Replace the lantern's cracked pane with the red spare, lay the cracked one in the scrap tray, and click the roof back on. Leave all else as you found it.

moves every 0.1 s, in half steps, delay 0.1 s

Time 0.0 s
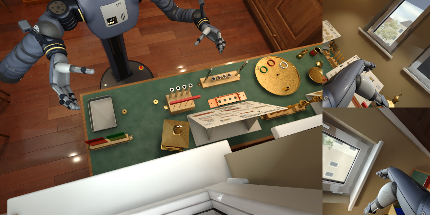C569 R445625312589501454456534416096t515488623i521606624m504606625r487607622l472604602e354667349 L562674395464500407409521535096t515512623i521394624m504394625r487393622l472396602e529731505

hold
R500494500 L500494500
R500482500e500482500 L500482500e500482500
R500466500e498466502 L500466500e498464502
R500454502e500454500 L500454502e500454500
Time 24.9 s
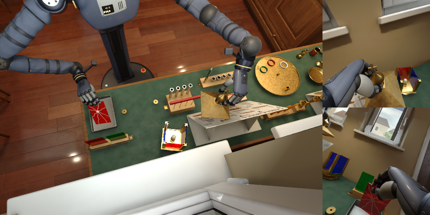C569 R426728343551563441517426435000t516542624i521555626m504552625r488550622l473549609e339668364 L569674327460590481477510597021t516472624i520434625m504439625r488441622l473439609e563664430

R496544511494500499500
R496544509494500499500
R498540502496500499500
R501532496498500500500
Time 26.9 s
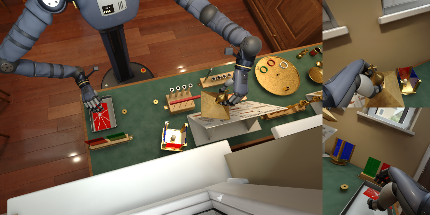C569 R425747344547577457521443421057t515506622i521578625m504578626r487576622l472580610e342671363 L569674327460590481477510597021t515472624i520434625m504439625r488441622l473439609e563664430

R498522508511500504500t500503500
R499524506509500504500t500508501
R498528508510500502500t500510502
R497528505512500502500t500508502
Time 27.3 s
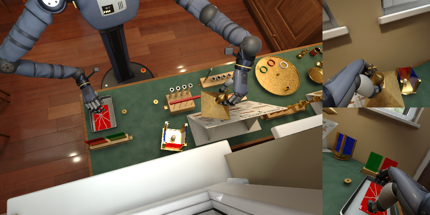C569 R425752346545581463522450417055t515509622i521578625m504579626r487579622l472581609e343672363 L569674327460590481477510597021t515472624i520434625m504439625r488441622l473439609e563664430

R499530506512500502500t500505502
R498530508513500505500e509504494
R495522513515500505500e506496493
R494512517515500505500
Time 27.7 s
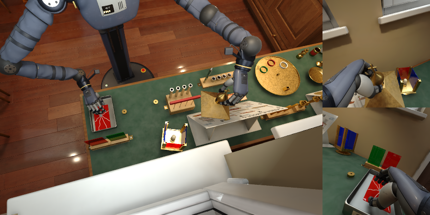C569 R424759347543586471524459412049t515515624i521578625m504579626r487579622l472581609e344673362 L569674327460590481477510597021t515472624i520434625m504439625r488441622l473439609e563664430

R495506513510500502500
R497502505504500501500
hold
hold
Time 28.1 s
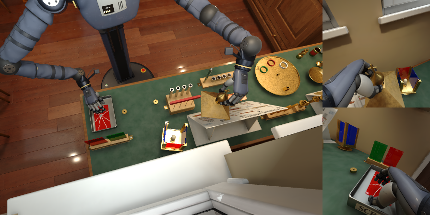C569 R424760350542588476524464410047t515517624i521578625m504579626r487579622l472581609e344672362 L569674328460590481477510597021t515472624i520434625m504439625r488441622l473439609e563664430

Rt499498500
Rt499497500
R500486502t500507500i500492500m500491500r500491500l500493500
R499462504t500511500i500488500m500487500r500487500l500489500
R500436498502500500500t500512500i500488500m500487500r500487500l500489500
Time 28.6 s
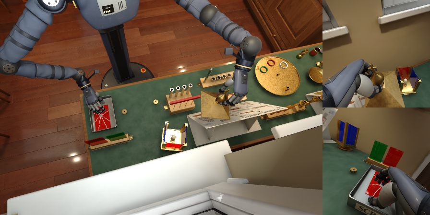C569 R424758350541588477524464410041t515518625i521575625m504575626r487575622l472577610e342670363 L569674327460590481477510597021t515472624i520434625m504439625r488441622l473439609e563664430

R501416486504500501500t500504500i500495500m500494500r500494499l500496500
R503408466508500502500t500504500i500496500m500497500r500497499l500496500
R505410446511500504500t500503499m500498499r500499500
R506414432513500505500t501513496i500493498m500496498
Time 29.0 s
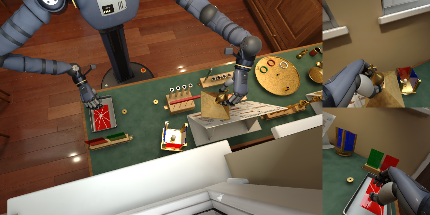C569 R424740345540590480525469408023t515527625i521566625m504565626r487565621l472569610e333657366 L569674328460590481477510597021t515472624i520434625m504439625r488441622l473439609e563664430

R507416428515500505500t500503499i500498499m500499499
R508422422517500506500t500498501i500501501m500501501
R510432414517500506500i500503501m500502501e502464492
R510448404517500506500e513470478
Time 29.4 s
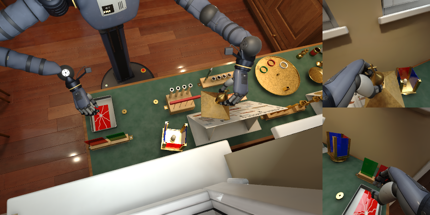C569 R426723329536593491526481405017t515531624i521563625m504564625r488565622l472567610e330647367 L569674328460590481477510597021t515472624i520434625m504439625r488441622l473439609e563664430

R511466396517500506500t500499500
R510484394518500504500
R511500396516500503500
R508510410511502504500
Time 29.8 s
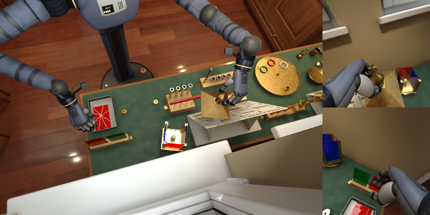C569 R428717307533594503527494404020t515529624i521564625m504564625r488565622l472567610e338644358 L569674327460590481477510597021t515472624i520434625m504439625r488441622l473439609e563664430

R506514432507502504500
R502510460
R499504484502500500500
R498500498
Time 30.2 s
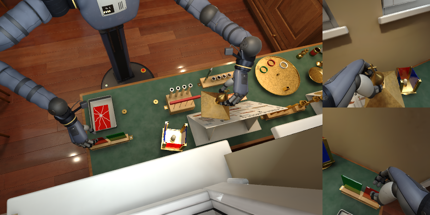C569 R429720294531595508526500403020t515529624i521564625m504564625r488565622l472567610e344643353 L570674327460590481477510597021t515472624i520434625m504439625r488441622l473439609e563664430

hold
hold
hold
R500522500
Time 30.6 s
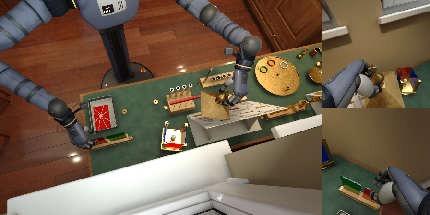C569 R429720294531595509526500404020t515529624i521564625m504564625r488565622l472567610e344643353 L569674328460590481477510597021t515472624i520434625m504439625r488441622l473439609e563664430

R500542502e514512491
R500548502e514514491
R500542500e514514491
R500528502
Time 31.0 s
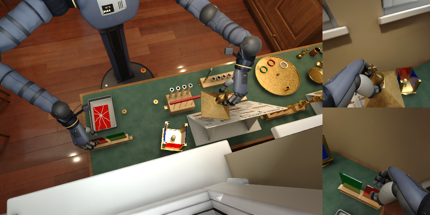C569 R429728294531595509526500404020t515529624i521564625m504564625r488565622l472567610e347646351 L569674327460590481477510597021t515472624i520434625m504439625r488441622l473439609e563664431

hold
Lt500485496i501508498m500504498
hold
Rt500503500i500497500m500496500r500495500l500495500
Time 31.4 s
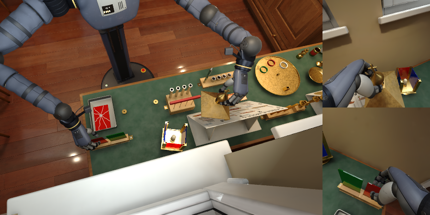C569 R429730294531595509526500404020t515529624i521564625m504564625r488565622l472567610e347647351 L569674328460590481477510597021t514472624i521434625m504438625r488441622l473439609e563664430

Rt500504500i500496500m500495500r500494500l500494500
Rt500504500m500495500r500494500l500494500
Rt500504500i500496500m500495500r500494500l500494500
Rt500504500i500496500m500495500r500494500l500494500
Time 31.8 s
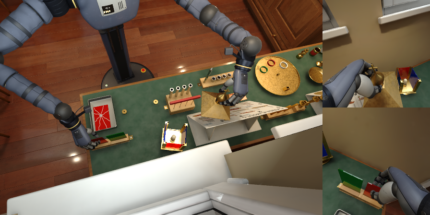C569 R429730294531595509526500404012t515533624i521560625m504559625r487559622l472561610e347647351 L569674327460590481477510597021t514472624i521434625m504438625r488441622l473439609e563664430

Ri500496500m500495500r500494500l500494500
Rt500504500i500496500m500495500r500495499l500495500
Rt499504500i500496500m500495500 Lt503485496
Ri500495500r500499500
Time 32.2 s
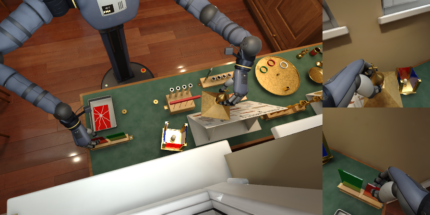C569 R429730294531595509526500404003t516537624i521556625m504553626r487553622l472554610e347647351 L569674327460590481477510597021t514472624i521434625m504438625r488441622l473439609e563664430

Rt500499500i500495500m500499500r500499500
Rt501506498i500499499m500498499l500497500
Rt501511496i500497498m500497498r501497499
R500498500t501516494i500496497m500496497
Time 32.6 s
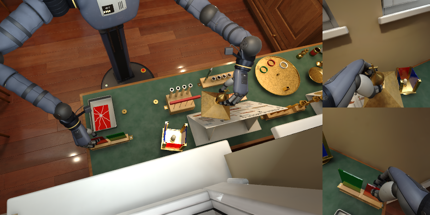C569 R429730294531595509526500404000t515537624i521552625m504552626r487552622l472552610e347647351 L569674328460590481477510597021t515472624i521434625m504438625r488441622l473439609e563664430

R500482500l501498499
R500464500t501514495i500495498m501495498l501498499
R500448500r500497498
R500440502
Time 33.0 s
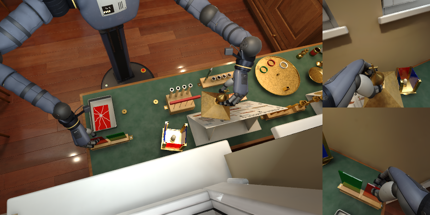C569 R429725294531595509526500404000t515539624i521552624m504552625r488552622l472551610e346644352 L569674327460590481477510597021t515472624i521434625m504438625r488441622l473439609e563664430

R500426502
R500416502r500499500
R500410500
R500410500e487472512
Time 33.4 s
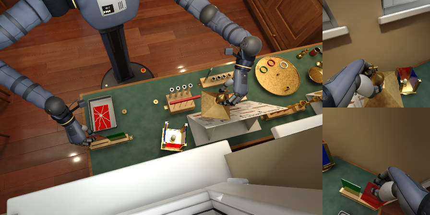C569 R429709294531595508526500403000t516539624i521553625m504552626r488551621l473550609e342639355 L569674327460590481477510597021t515472624i521434625m504438625r488441622l473439609e563664430

R500412500e490472510
R500416502e492476509
R500432502
R500450500
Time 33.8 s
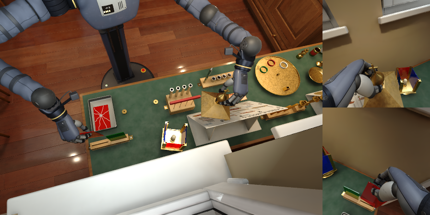C569 R429691294531595508526500403000t516539624i521553625m504552626r488551621l473550609e340634357 L569674327460590481477510597021t515472624i521434625m504438625r488441622l473439609e563664430

R498474500
hold
hold
hold
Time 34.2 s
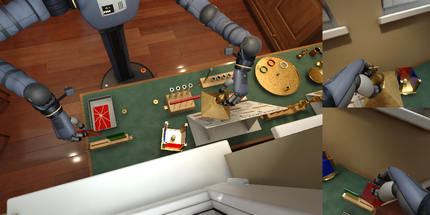C569 R429686294531595509526500403000t516539624i521553625m504552626r488551621l473550609e340634357 L569674327460590481477510597021t515472624i521434625m504438625r488441622l473439609e563664430

hold
hold
R502500502
Lt503485496i499509498
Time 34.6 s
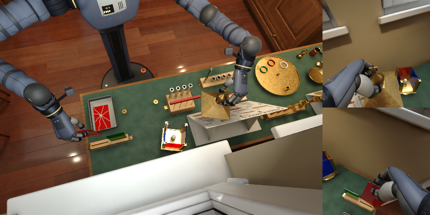C569 R429686294531595509526500403000t516539624i521553625m504552626r488551621l473550609e340634357 L569674327460590481477510597021t515472624i521434625m504438625r488441622l473439609e563664430

hold
hold
R524490505500502502500
R551480511497504504500i499493497m500495497
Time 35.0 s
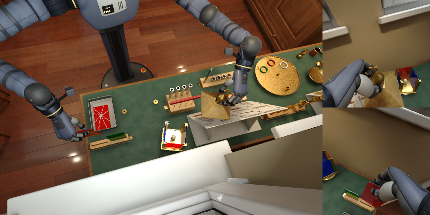C569 R430686294531595509526500403000t516539624i521553625m504552626r488551621l473550609e341633356 L569674327460590481477510597021t515472624i521434626m504439625r488441622l473439609e563664430

R579472514497506504500
R594468517497508504500e566470456
R604468519497508505500e581466453
R604468519497508505500e591470455
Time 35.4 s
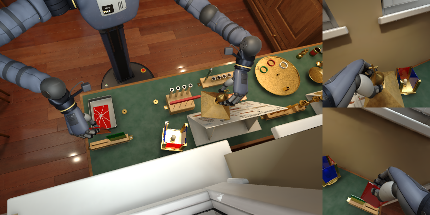C569 R447681297529596505521499402000t516539624i521553625m504551625r488550621l473550609e355628347 L569674327460590481477510597021t515472624i521434626m504439625r488441622l473439609e563664430

R605474517497508504500e598470461
R605480517495508503500
R606484520495508505500
R608488520497508505500
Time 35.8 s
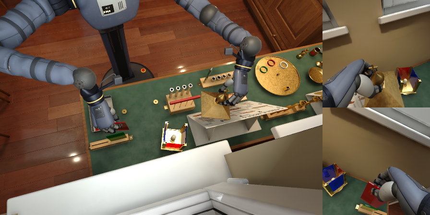C569 R470676301526597501516497401000t516539624i521553625m504551625r488550621l473550609e377623340 L569674327460590481477510597021t515472624i521434626m504439625r488441622l473439609e563664430

R610492521497508504500e619484488
R608496520497508504500e619484498 Li499509497m501503499
R606494520495508505500e619490506
R604496519495508505500e618498514
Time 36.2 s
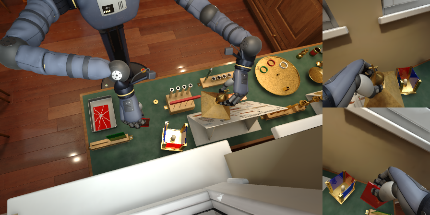C569 R494675305522598498510496401000t516539624i521553625m504551625r488550621l473550609e403620339 L569674327460590481477510597021t516472624i521434625m504439625r488441622l473439609e563664430

R598500518497508504500e612502521
R592504517498506502500e603510525
R583510515498504502500e590512529
R573514513498504502500
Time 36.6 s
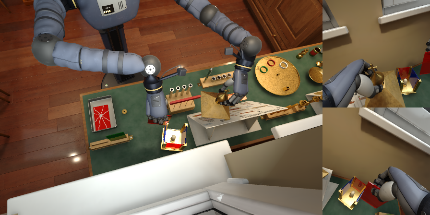C569 R515675308519598495505494400000t516539624i521553625m504551625r488550621l473550609e426622344 L570674327460590481477510597021t516472624i520434625m504439625r488441622l473439609e563664430

R567514512498504502500
R565514511
R557514510496502501500e563542531
R545512509e548542526
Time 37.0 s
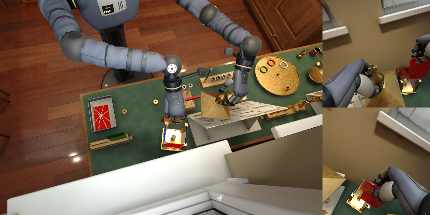C569 R530679310518598494503493400000t516539624i521553625m504551625r488550621l473550609e441628352 L569674327460590481477510597021t516472624i520434625m504439625r488441622l473439609e563664430

R525508505498502500500e531530517
R508500502
hold
Lt500485496m500503499
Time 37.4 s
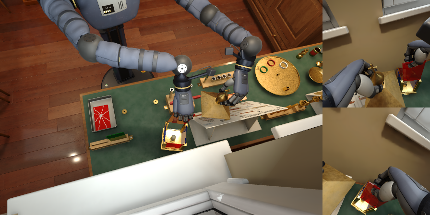C569 R535680311517598493502492400000t516539624i521553625m504551625r488550621l473550609e445632354 L570674327460590481477510597021t516472624i520434625m504439625r488441622l473439609e563664431

hold
hold
R498500500500498500500
R496500497e497514495
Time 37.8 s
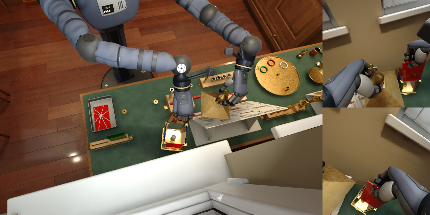C569 R534680311517598492502492400000t516539624i521553625m504551625r488550621l473550609e445632354 L570674327460590481477510597021t515472624i520434625m504438625r488441622l473439609e563664431

R496504497
R498510500
R504508501
R506508501
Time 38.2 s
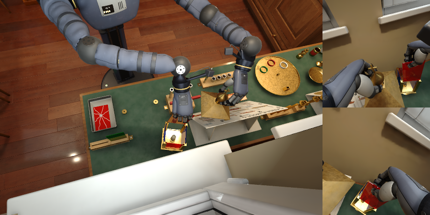C569 R534682311517598493502492400000t516539624i521553625m504551625r488550621l473550609e445635353 L569674327460590481477510597021t515472624i520434625m504438625r488441622l473439609e563664430

R500512502500498498500
R491516502501500496500
R492512500
Rt500512496m501494497r500499499
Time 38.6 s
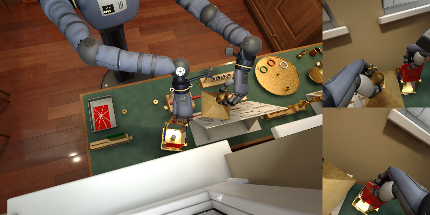C569 R534685311519598493503493400000t516539624i521553625m504551625r488550621l473550609e444636352 L570674328460590481477510597021t515472624i520434625m504438625r488441622l473439609e563664430

R498498502
hold
hold
hold
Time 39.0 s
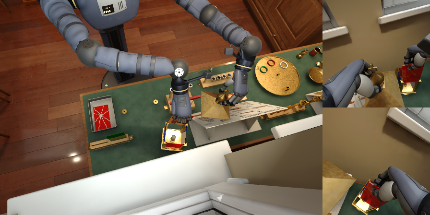C569 R534685311519598493502492400000t516539624i521553625m505551625r487550621l473550609e443636352 L570674328460590481477510597021t515472624i520434625m504438625r488441622l473439609e563664430

hold
R498496500
R498496500
hold
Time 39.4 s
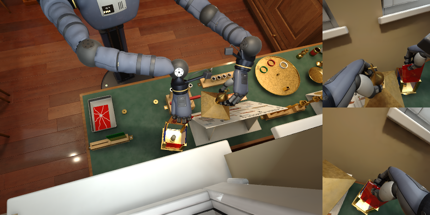C569 R534685311519598493502493400000t516539624i521553625m505551625r487550621l473550609e443636352 L569674327460590481477510597021t515472624i520434625m504438625r488441622l473439609e563664430

hold
R491514502497498495500
R485530503496498489500e466530475
R483538505499498487500e462544476
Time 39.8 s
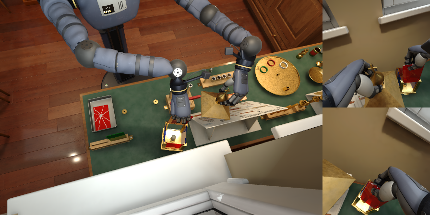C569 R533688311523597492503491400000t516539624i521553625m505551625r487550621l473550609e440639350 L570674328460590481477510597021t515472624i520434625m504438625r488441622l473439609e563664430

R485538503498498489500e471542482
R491548502e485534493
R497558504e498532502
R502562502e503532507
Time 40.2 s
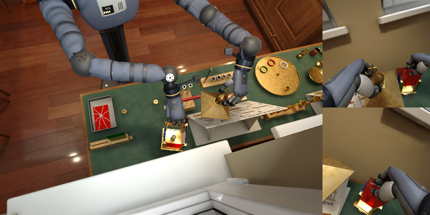C569 R531698311527596491503490401000t516539624i521553625m505551625r487550621l473550609e436647348 L569673327460590481477510597021t515472624i520434625m504438625r488441622l473439609e563664430

R500566502e507534507
R498564500e502534509
R498564500e502534511
R498556502
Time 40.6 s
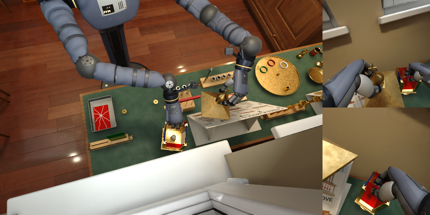C569 R531712311527596491504490401000t516539624i521553625m505551625r487550621l473550609e437654349 L569674327460590481477510597021t515472624i520434625m504438625r488441622l473439609e563664431

R498548502i500494498
R500534500e500532510
R500522500e500528508
R498512500
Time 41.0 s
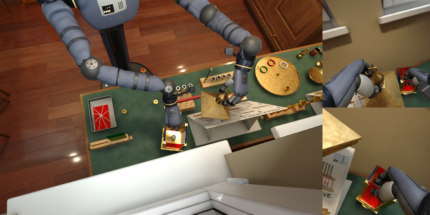C569 R531721311527596491503490401000t516539624i521553625m505551625r487550621l473550609e438661352 L570674328460590481477510597021t515472624i520434625m504438625r488441622l473439609e563664430

Lt502485496i500508498
hold
hold
R500500500t500506498i499497499m500497499
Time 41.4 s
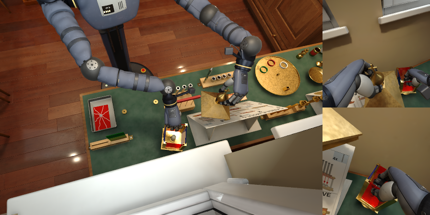C569 R531721311527596491503490401000t516539624i521553625m505551625r487550621l473550609e438661352 L569674328460590481477510597021t515472624i521434625m504438625r488441622l473439609e563664430

Rt501500500i500500501m500499500
Rt500499500i500502500m500502500r500502500l500502500
Rt500497500i501503500m500503500r500503500l500503500
Rt500497499i500504499m500504499r500505500l500505500
Rt499492500i500508500m500511500r500512501l499511500
Rt499491500i500509500m500511500r500513501l499512500
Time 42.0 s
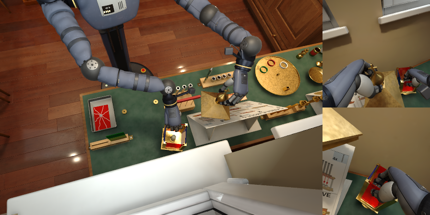C569 R531721311527596491503490401005t516535624i522557625m505555625r488553620l473553609e438661352 L569674327460590481477510597021t515472624i521434625m504438625r488441622l473439609e563664430

Rt499494500m500509500
Rt500498500i500504500l500508500
hold
R498488502
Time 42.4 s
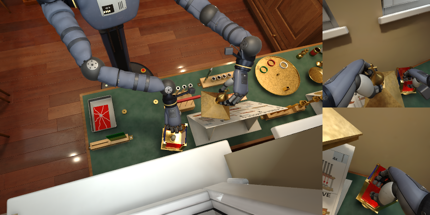C569 R531721311527596491503490401022t515528624i522565625m505565625r487565621l472566609e438661352 L569674327460590481477510597021t515472624i521434625m504438625r488441622l473439609e563664430

R498466502
R492446500500500498500
R480438500
R454444497502498498500m499500500
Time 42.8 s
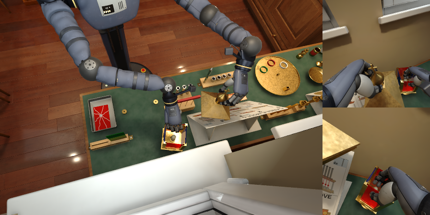C569 R530713312528596491503490401022t516528624i522565625m505565625r487565621l472568609e434657348 L570674328460590481477510597021t515472624i521434625m504438625r488441622l473439609e563664430

R425462497505496497500e413480456
R407478495507496495500e397482456
R399484495507496495500e389490465
R399486495507494495500e389492473
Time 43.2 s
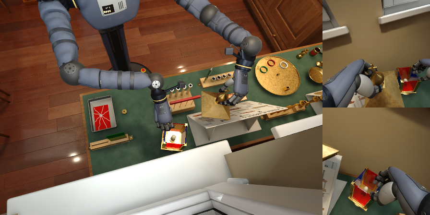C569 R514706311531595495505493400022t516528624i522565625m504565625r487565621l472568609e414654340 L569674327460590481477510597021t515472624i521434625m504438625r488441622l473439609e563664430

R398488497509494498500e391492482
R403486496509496498500e394492490
R407486497507496495500e398488497
R419490498505496497500
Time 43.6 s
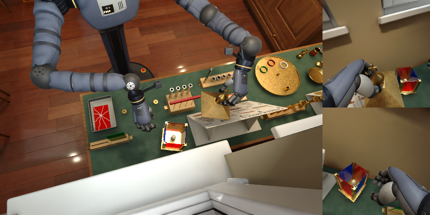C569 R493702310534594501508498400022t516528624i522565625m504565625r487565621l472568609e391652337 L569674328460590481477510597021t515472624i521434625m504438625r488441622l473439609e563664430

R437492497504496499500
R462494498
R484498499
hold
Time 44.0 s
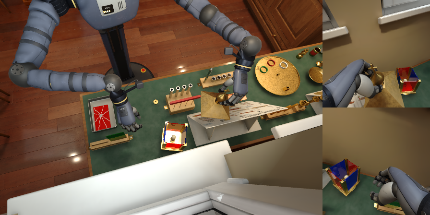C569 R481701309535594503510500401022t516528624i522565625m504565625r487565621l472568609e381651338 L569673327460590481477510597021t515472624i521434625m504438625r488441622l473439609e563664430

R500500502
hold
R498498502500500498500
hold
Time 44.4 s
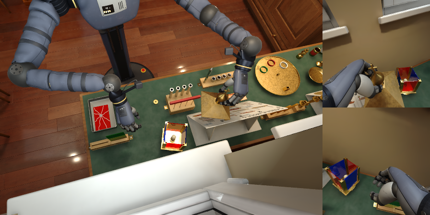C569 R481701309535594504511500401022t516528624i522565625m504565625r487565621l472568609e381651338 L569674327460590481477510597021t515472624i521434625m504438625r488441622l473439609e563664430

R500500500
L491500494
L473506484
L451512470502500498500
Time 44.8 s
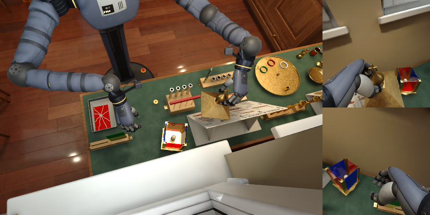C569 R481701309535593504511500401022t516528624i522565625m504565625r487565621l472568609e381651338 L568674327460590481477510597021t515472624i521434625m504438625r488441622l473439609e563665429

L433518460505502497500
L422520451503502495500
L419522449503500495500
L422524451503500496500
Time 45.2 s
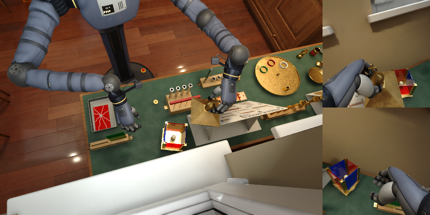C569 R481701309535593504511500401022t516528624i522565625m504565625r487565621l472568609e381651338 L554679317462591484478508597021t515472624i521434625m504438625r488441622l473439609e556666421

L428530454502500498500
L433536458502500498500e468504469
L438540463503500496500
L446540466
